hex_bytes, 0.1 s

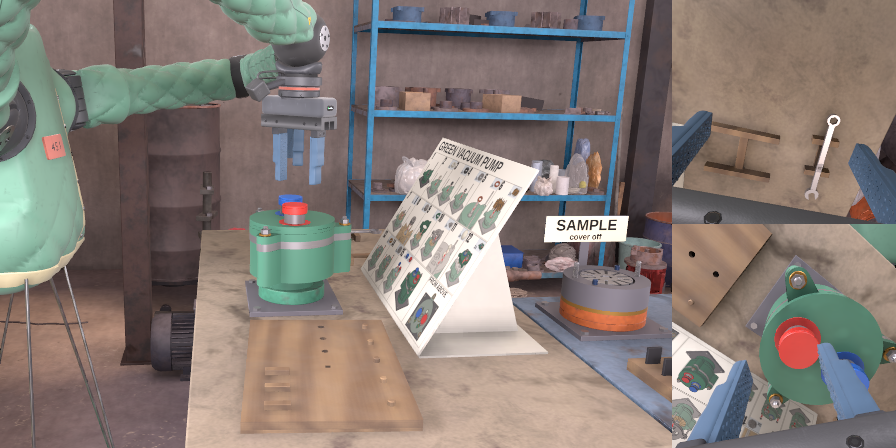R -54 166 1085, 1 100 0, -86 0 51, 53. L -81 182 1445, 0 100 0, -17 0 99, 110. Camera 389, 1 22 98, 100 -3 0

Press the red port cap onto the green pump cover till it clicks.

8B47387F580080080046E7FD7FC801800800800000
